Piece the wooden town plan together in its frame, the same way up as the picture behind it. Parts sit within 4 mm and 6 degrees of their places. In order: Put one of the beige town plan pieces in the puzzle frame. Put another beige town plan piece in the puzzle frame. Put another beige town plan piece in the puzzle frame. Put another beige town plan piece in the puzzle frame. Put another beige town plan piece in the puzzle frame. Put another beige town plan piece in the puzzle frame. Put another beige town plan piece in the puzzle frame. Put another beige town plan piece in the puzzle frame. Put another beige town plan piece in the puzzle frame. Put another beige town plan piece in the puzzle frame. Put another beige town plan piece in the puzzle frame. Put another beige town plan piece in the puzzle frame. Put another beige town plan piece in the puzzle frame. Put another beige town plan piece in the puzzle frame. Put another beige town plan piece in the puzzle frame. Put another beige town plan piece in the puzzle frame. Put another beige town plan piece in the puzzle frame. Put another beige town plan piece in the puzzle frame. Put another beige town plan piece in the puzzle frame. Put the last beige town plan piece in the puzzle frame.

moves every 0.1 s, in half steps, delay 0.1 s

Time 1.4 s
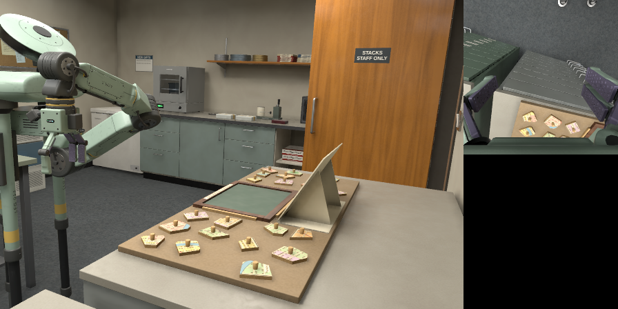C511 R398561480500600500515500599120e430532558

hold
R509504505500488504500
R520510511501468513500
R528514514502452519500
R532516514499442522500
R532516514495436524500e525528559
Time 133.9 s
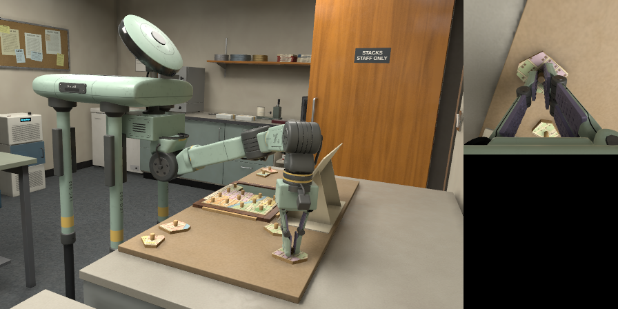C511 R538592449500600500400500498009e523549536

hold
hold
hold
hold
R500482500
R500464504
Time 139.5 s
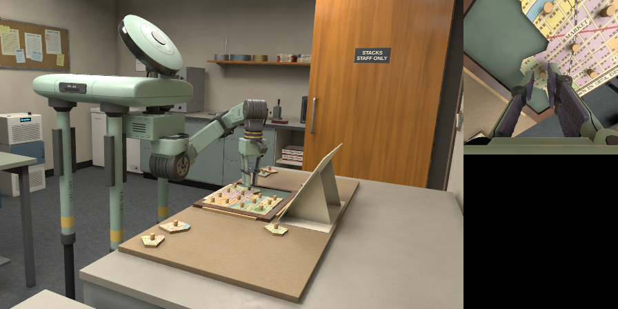C511 R521586567500600500409500459023e494548650

R596480547500452500500
R602494551502448499500
R607500553502442499500
R605502552501442497500
R607500553501440497500
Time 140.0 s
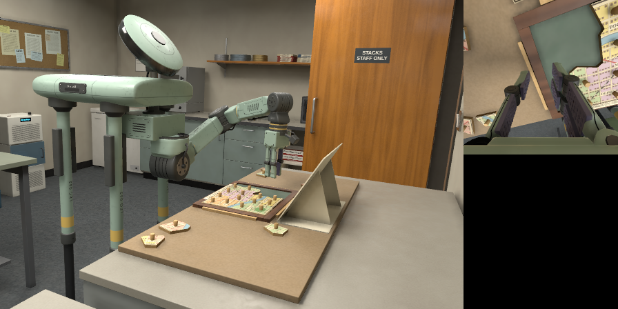C511 R549581580499600500440499420034e494543648

R605500552501440497500
R601502549501444497500
R590502545501448497500
R573502536502452499500
R549502523502462499500
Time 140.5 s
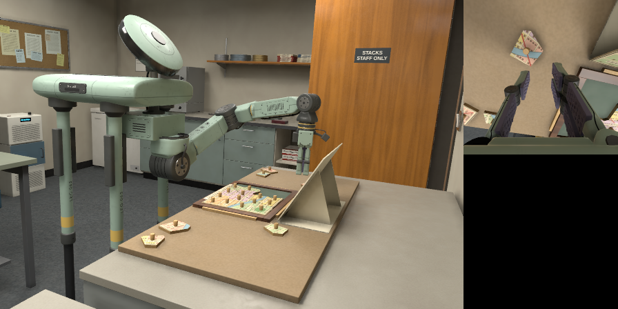C511 R575581594499600499488499401034e502541641

R528500511501476497500
hold
hold
hold
R501516502502500499487
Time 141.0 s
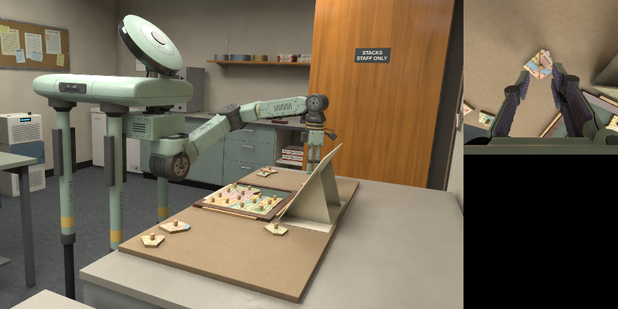C511 R580581596500600500503500400034e503541639

R501532502
R501542502
R500542500
R500534500
R500522500
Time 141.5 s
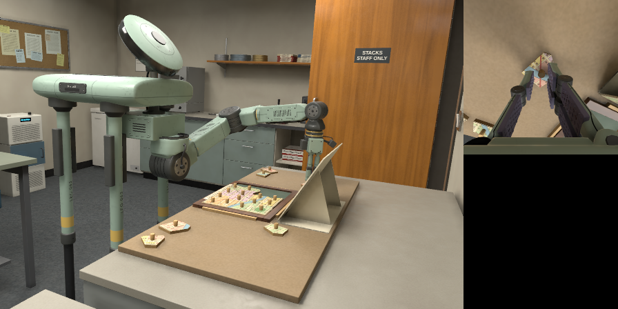C511 R580589597500600500503500400021e503544641

hold
R500502500
R500500500500500500479
hold
hold
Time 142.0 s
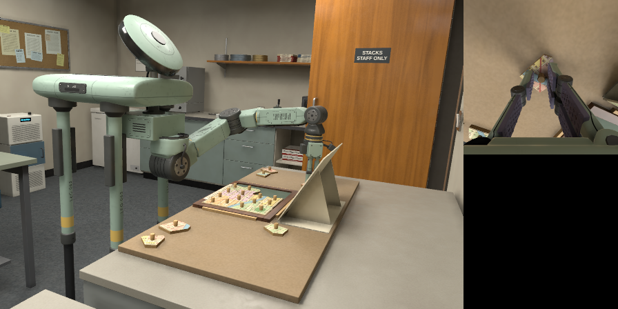C511 R580592597500600500503500400020e503545642

hold
hold
hold
hold
hold
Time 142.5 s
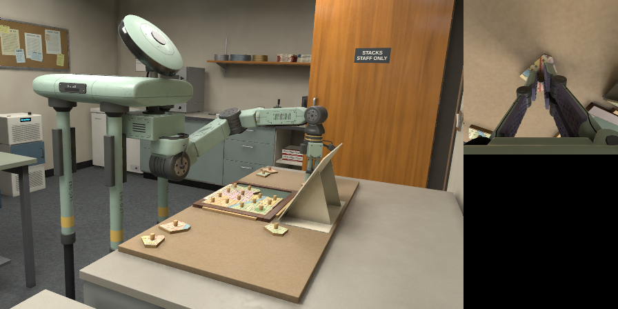C511 R580592597500600501503501400009e503545642

hold
hold
R500484500
R499466498500502500500
R489456492500514500500
